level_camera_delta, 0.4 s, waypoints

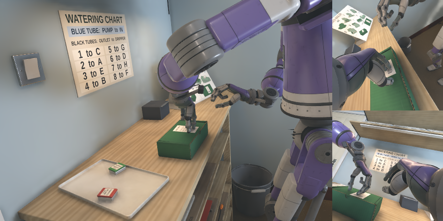R 176 284 956, -89 43 -14, -45 -87 21, 16, tips 15 31 124, 23 62 125, 7 62 125, -10 40 66. L 53 345 858, -3 100 -9, -28 -10 -96, 30, tips 15 -25 124, 24 -69 125, 6 -70 125, -10 -40 66. Base. Camera 1241, -3 30 95, 99 11 0

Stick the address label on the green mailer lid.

R500501500500500500499t500500500i500500500m500500500r500500499 L500485500500500500499t500501500i500500500m500500500r500500500 B500500500
